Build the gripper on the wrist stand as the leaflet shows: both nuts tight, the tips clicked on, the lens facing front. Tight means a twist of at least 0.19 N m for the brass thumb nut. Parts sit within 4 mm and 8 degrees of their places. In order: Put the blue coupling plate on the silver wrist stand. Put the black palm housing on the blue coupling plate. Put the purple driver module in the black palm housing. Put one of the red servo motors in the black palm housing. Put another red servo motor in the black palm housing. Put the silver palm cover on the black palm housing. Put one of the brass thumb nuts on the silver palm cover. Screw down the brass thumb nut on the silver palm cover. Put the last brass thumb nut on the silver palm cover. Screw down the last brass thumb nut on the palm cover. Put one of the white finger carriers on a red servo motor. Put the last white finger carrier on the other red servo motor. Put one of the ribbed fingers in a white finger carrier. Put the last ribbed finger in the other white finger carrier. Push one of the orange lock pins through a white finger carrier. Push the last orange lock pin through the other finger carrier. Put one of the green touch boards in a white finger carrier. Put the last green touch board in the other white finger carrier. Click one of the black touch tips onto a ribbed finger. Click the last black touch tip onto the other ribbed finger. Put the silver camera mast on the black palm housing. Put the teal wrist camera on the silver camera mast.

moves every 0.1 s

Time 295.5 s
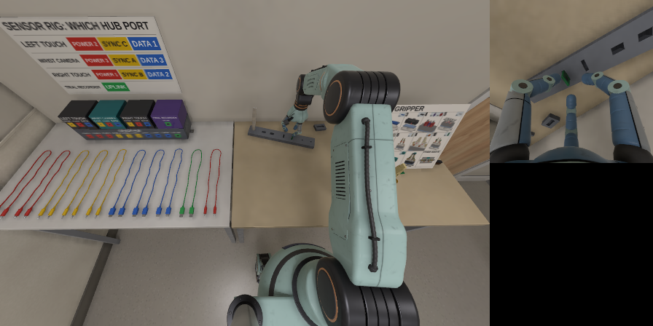C558 R559655399500600501474499597038t500473647i524513647m477513647e555551322 E500558

R500515499
R501518500499499500500
R501515501
R500509500500500500500
hold
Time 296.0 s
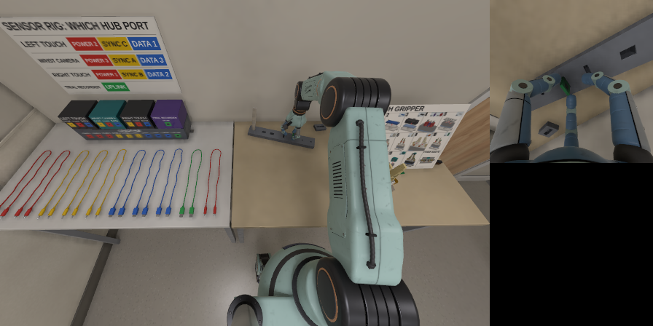C558 R559663399500600500473500596038t500473647i524513647m477514647e556556324 E500558

hold
Rt500507500i494497500m506497500
Rt500504499i498499499m502499499
Rt500506498i493496497m507496497
Rt500506500i495497500m505497500
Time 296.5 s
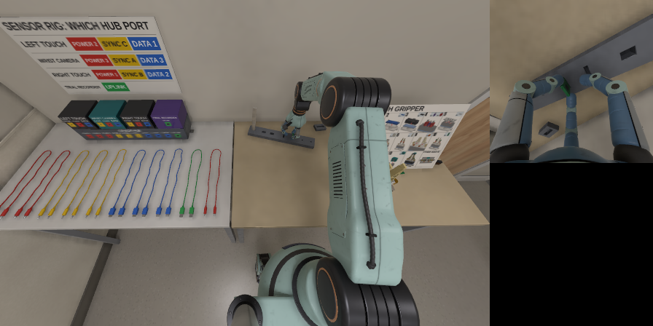C558 R559663399500600500473500596029t500478646i520511646m480512646e556556324 E500558

Rt500504501i497498501m503498501
Rt500498500i498499501m497501501
Rt500502499i499500500m501498499
Rt500506498i496498498m506496497
Rt500509498i494496497m509494497
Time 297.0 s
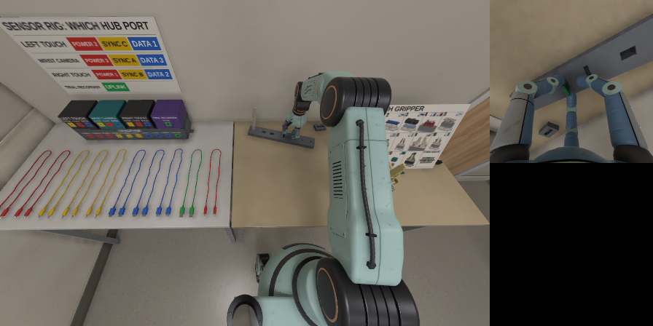C558 R559663399500600500474500596024t500480647i516509646m481511647e556556324 E500558

hold
hold
R500498501t500506497
R500496501m506493497
R500492500
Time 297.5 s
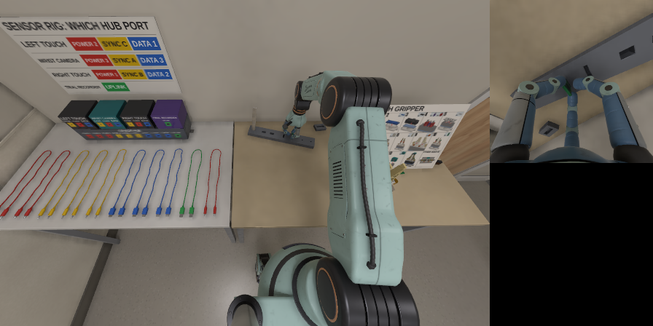C558 R559662399500600500474500596019t500481647i511506644m483512647e556555324 E500558

R500489500
R500486500
R500485500
R500490500
Rt500504499i502501501m503493498
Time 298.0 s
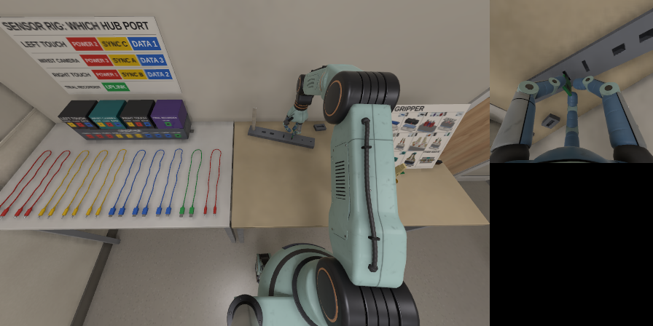C558 R559655399500600500474500596019t500481646i511506644m483512647e555552322 E500558

Rt500503499i503502501m503494498
R500500500
R501499498
R507495489500499500500
R514491478500498500500
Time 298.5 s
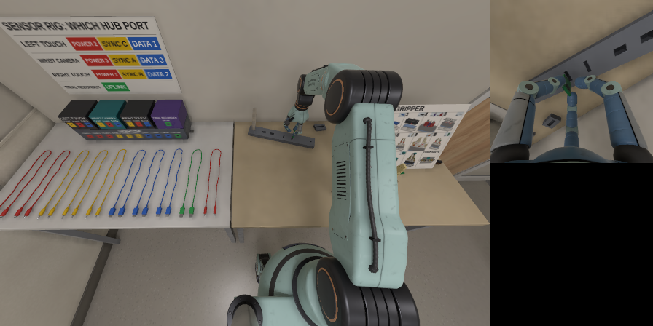C558 R561654397500600500473500596021t500480647i513508645m482512647e556549321 E500558

R521486467500497501500
R525483459500497501500
R529481454500496501500
R530481451500495501500
R530480451500495501500t500505498i499500500m504494497
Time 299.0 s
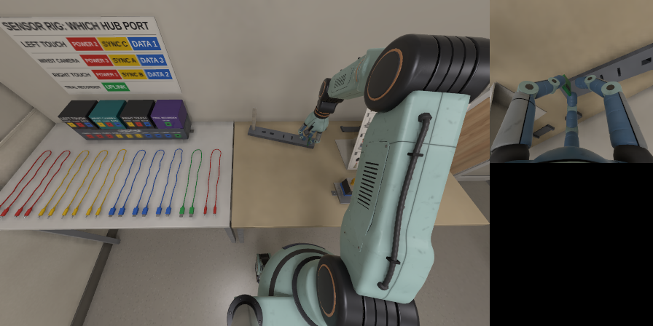C558 R574646375498600501466498594022t500480647i513508645m482512647e563530306 E500558

R531479450499496500500i498499499m504493497
R531480450499496500500t500506498m505492497
R531481452500495501500i497498499
R531480452500495501500t500506497
R531479451499496501500
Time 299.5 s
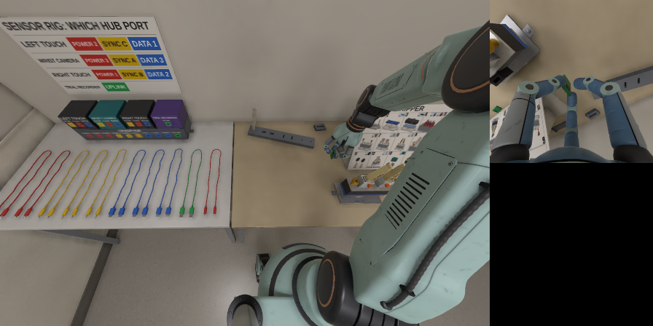C558 R591635349497600503458496591019t500481647i511506644m482511647e568515286 E500558

R531480451499496500500
R531480452499495500500
R528482456499496501500
R524486462499497501500
R517497474499497500500
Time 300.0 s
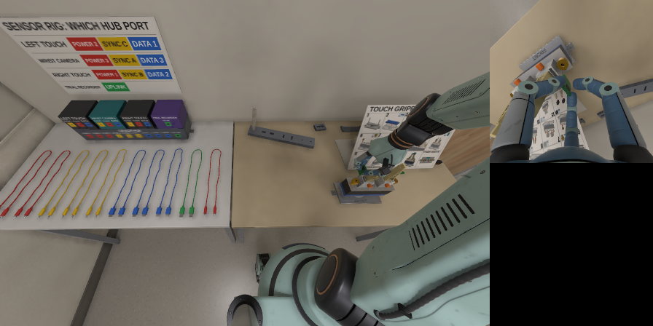C558 R607625325495600502452495588019t500481646i510506644m482511647e569507270 E500558

R511505484
R505506493t500505498i501501500m505493497
Rt500504499i503502501m503494498
hold
hold
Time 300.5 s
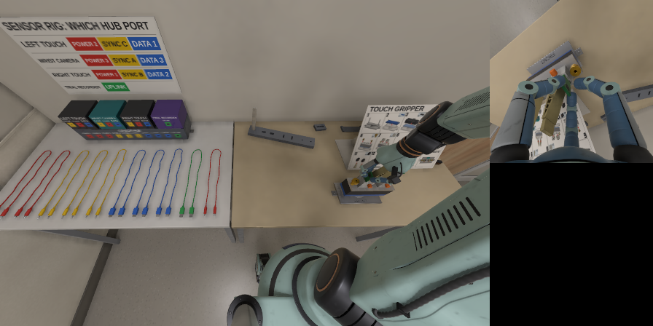C558 R610627320495600502451496587021t500480647i512507644m482511647e570507269 E500558

R501501502500498500500
R501502503501497500500
R501501503
R500500501
hold
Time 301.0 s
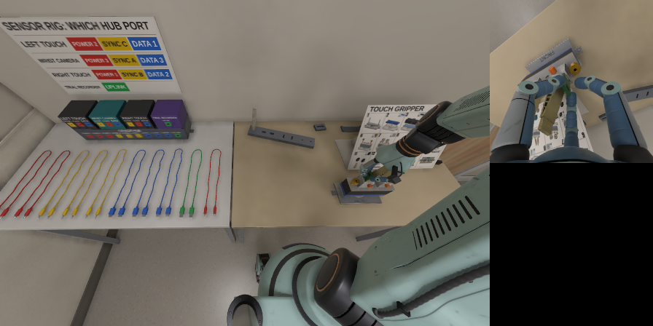C558 R610627321495600502448496586021t500480647i513507644m482511647e570508269 E500558

hold
R500501500500498501500
R500501500499497501500
R500501500
R500501500
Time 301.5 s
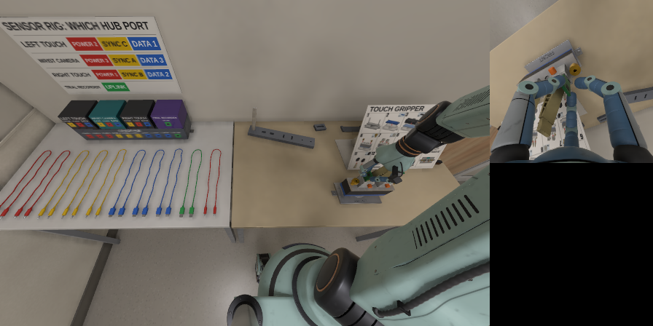C558 R610627321495600501446496584021t500480647i513507644m482511647e571508270 E500558

R500502500
R500503500
R500503500
R500503500
R500502500
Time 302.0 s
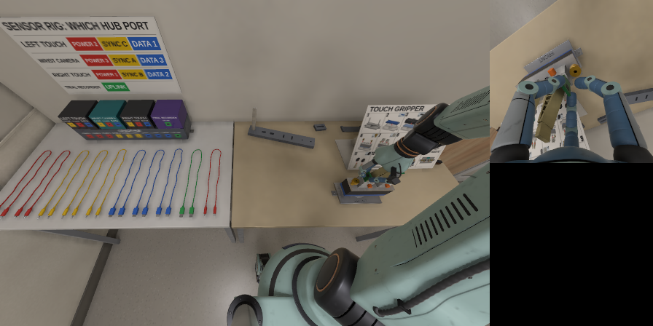C558 R610629321494600501446496584021t500480647i513507644m482511647e571508271 E500558

hold
hold
R500505500
R500510500
R500511500
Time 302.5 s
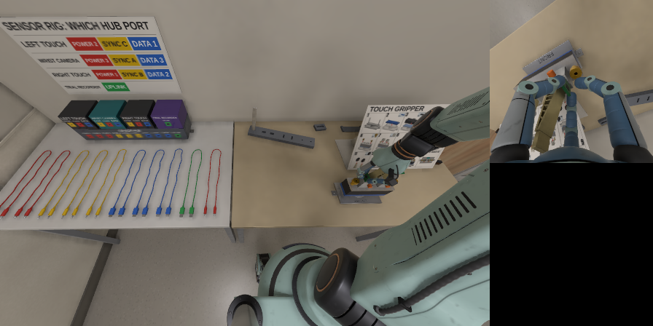C558 R610632321494600501446496584021t500480647i513507644m482511647e572509272 E500558

R500508500
hold
hold
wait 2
Rt500505498i499500500m505494498
Rt500506498i499499500m506494497
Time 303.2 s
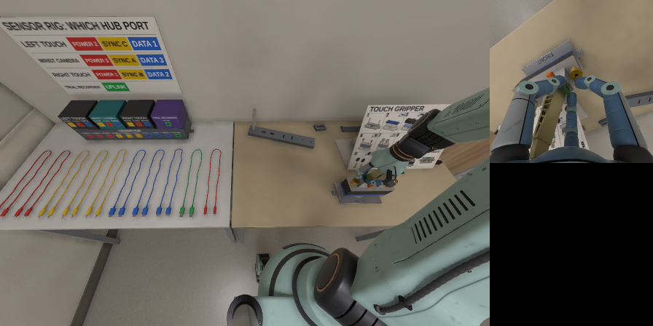C558 R610633321495600501446496584021t500480647i512507644m482511647e573510273 E500558

Ri498499499
Rt500503499i499500500m503497499
Rt500499500i501501500m500499500
Rt500497500i503502500m498501500
Rt500495500i505503501m496502500
Rm496501500
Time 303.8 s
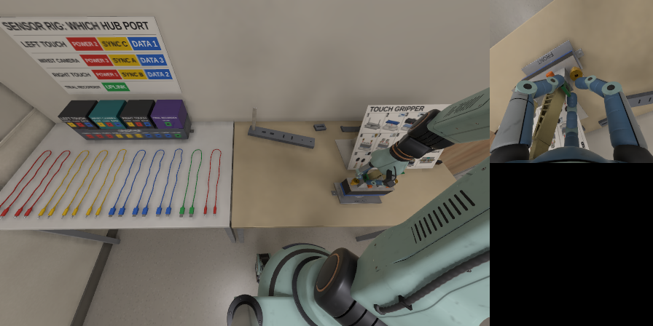C558 R610633321495600501446496584025t500478647i514508644m480513647e573510273 E500558

Ri504502501m498500500
Ri504502501m500499500
Ri504502501
hold
Ri502501501
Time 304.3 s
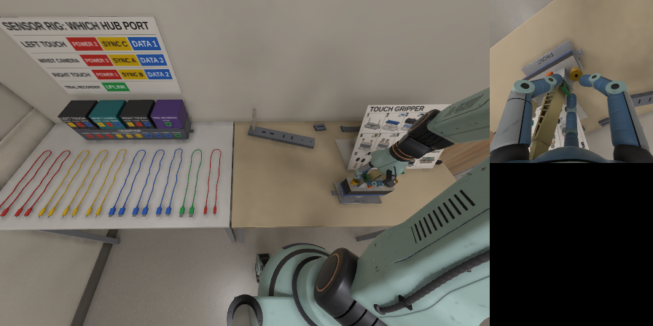C558 R610633321495600501446496584032t500475647i520512646m479512647e573510273 E500558

Ri502501501
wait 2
R500487500
R500473500t500497500i503502500m497502500
R500461500
R501453500t500495500i505502500m496502500
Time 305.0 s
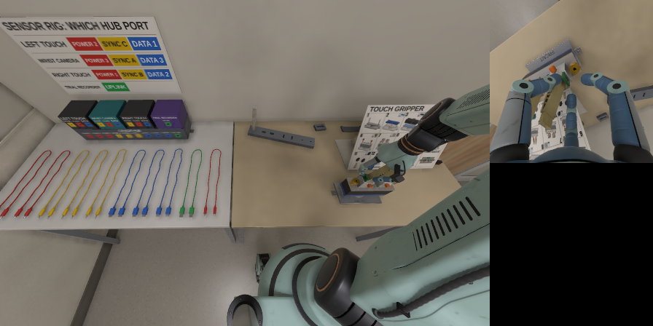C558 R610623321495600501446496584037t500473647i523513647m477514647e569507267 E500558

R508447500t500494500i506503500m494503500
R517448500m496502500
R534463500t500492500i507504500m493504500
R550480501t500496500i504503500m496502500
R560492501t500492500i507504500m492504500
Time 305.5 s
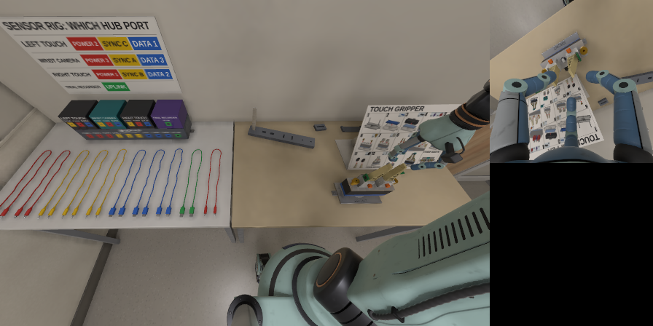C558 R624600321494600501446496584055t500464647i531518647m470518647e570506264 E500558

R561499501t500496500i504502500m496503500
R561504500t500491500i508505500m492505500
R558509500t500496500i504502500m496502500
R548521500t500491500i509505500m491505500
R534531500t500496500i504502500m495502500
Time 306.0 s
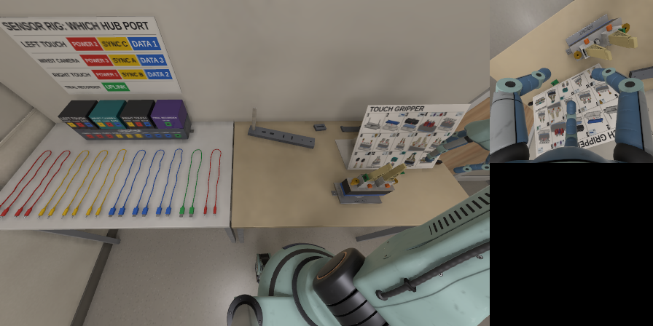C558 R654604321494600501446496584074t500455647i539522647m461522647e590516273 E500558

R518532500t500493500i507504500m493504500
R507527500
R501515500
hold
hold
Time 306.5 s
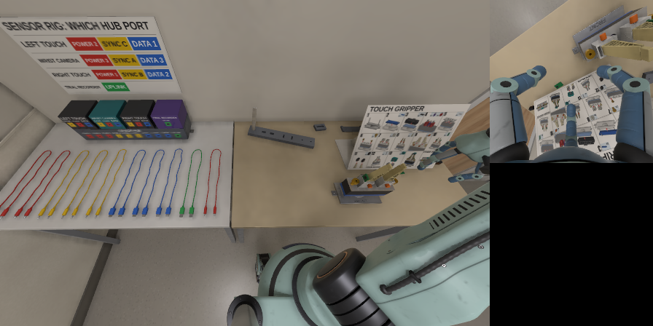C558 R659615321494600501446496584088t500448647i545526647m455526647e595520276 E500558

hold
R506511505503496500500t500501500i498499500m501499500
R513522512506492500500t500505499i494496499m506497499
R520533517508489499500t500510500i491495500m509495500
R524540521510486498500t500512500i490494500m510494500
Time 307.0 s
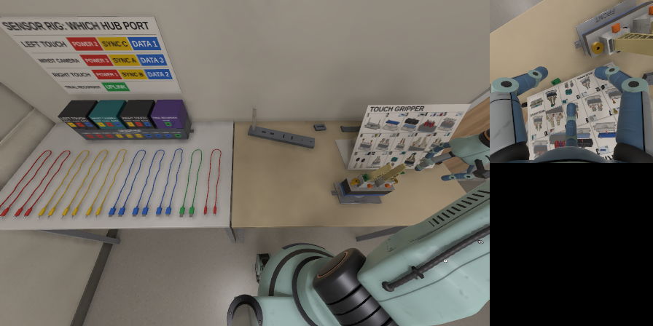C558 R664623326494600508438491578078t500453647i540523646m459523647e601525278 E500558

R526545524511484498500t500512500i490494500m510494500
R527548526512483497500t500512500i490494500m511494500
R528549526513483496500t500513500i489494500m511494500
R528547525512484495500t500512500i490494500m511494500
R526544523511486494500t500513500i489494500m511494500
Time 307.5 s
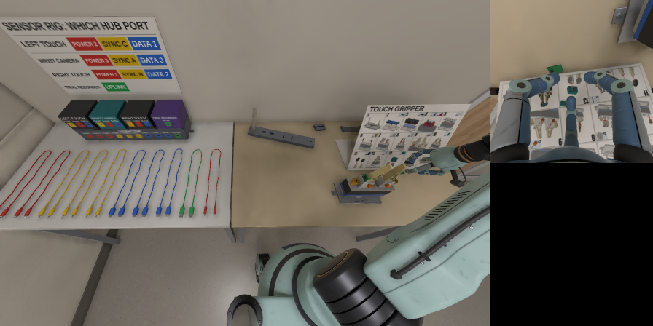C558 R678649340494596526417481552041t500473647i526514647m475515647e617545285 E500558

R522539520511487495500t500506500i495498500m505497500
R518530516509490495500t500506500i495498500m505497500
R513523512506493496500t500506500i495497500m505497500
R507512507504496498500m505497500
Rt500506500i495497500m505497500
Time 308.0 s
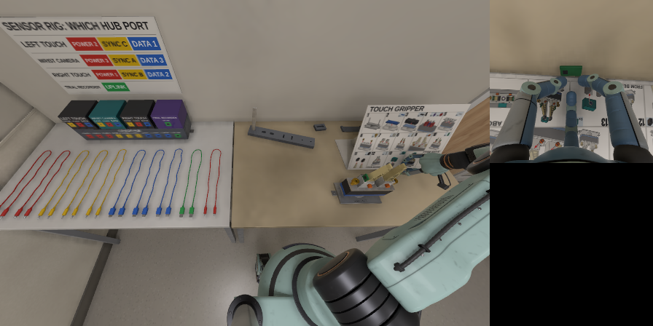C558 R687663348494593537408481535020t500484647i517510647m484509647e625561287 E500558

Rt500506500i495497500m505497500
Ri495497500m505497500
Ri495497500m506497500
R500501500t500502499i498499499m503498499
R500506500t500505497i494496496m507496496
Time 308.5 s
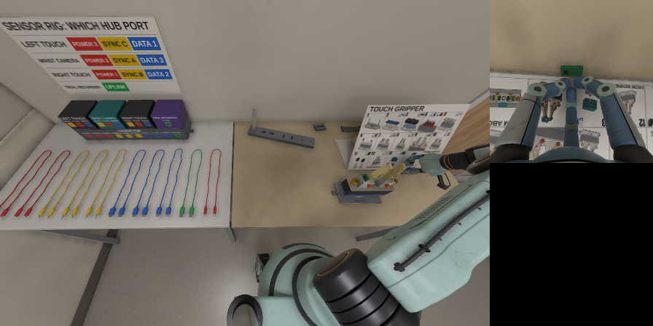C558 R687663348495593537408481534006t500490647i510506647m491506647e625561287 E500558

R499511500t500501500i498499500m501499500
R499511501t500499501
R499509500m499500501
R500508500
R500506499
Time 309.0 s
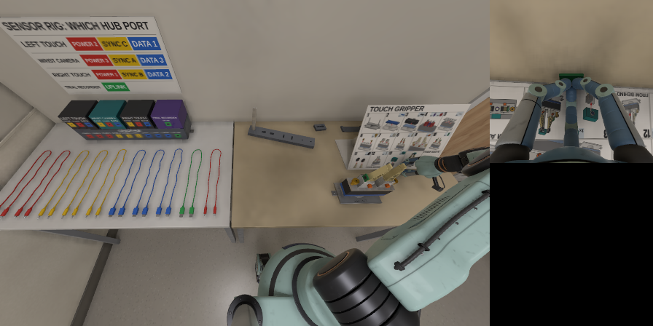C558 R687668348495593537408481534003t500492646i508505647m492505647e626564288 E500558

R500505494
R500504488
R500504485t500497501i502499500
R500503484t500496502
R499503485t500495502i502498501
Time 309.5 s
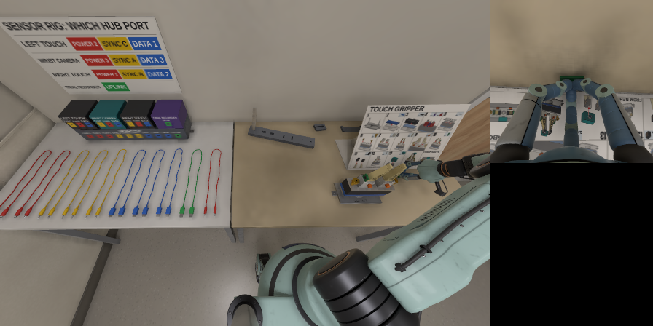C558 R687668342495593538408481534001t500493645i507506646m491505647e627561285 E500558

R499503485499499500500i502498501
R500503485t500495502
R500502486t500495503i503499501
R500497491t500494503i503499501
R501492497t500491503i506501501m497502500
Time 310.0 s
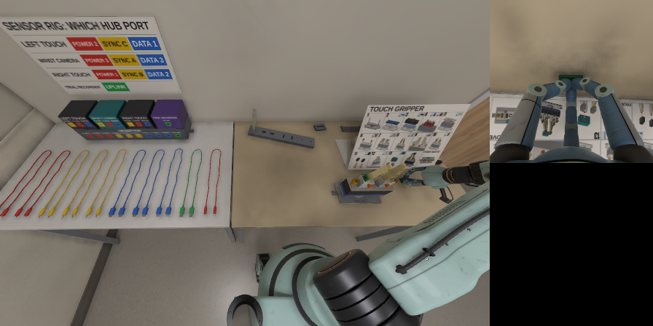C558 R687668336495593537408481534004t500490647i509504647m491505647e627558282 E500558

R502491501497496498500t500492501i504502500
R501494501493491495500t500497499i504503500m496503500
R500497501491487495500t500498498i504504500m495503500
R500498502489485495500t500498499i504504500m495503500
R501498502489485495500t500494499i506504500m493504500
